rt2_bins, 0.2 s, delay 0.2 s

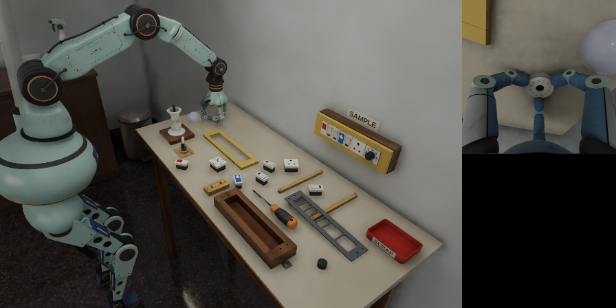R 604 -12 804, -1 1 -100, 17 98 0, 38, tips 0 -25 133, 24 15 133, -25 14 133. Base. Camera -70 -1150 1529, 45 69 -57, 83 -55 0

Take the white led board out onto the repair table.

0 128 128 128 128 128 128 170 128 124 128 131 130 129 125 130 130 128 128 128
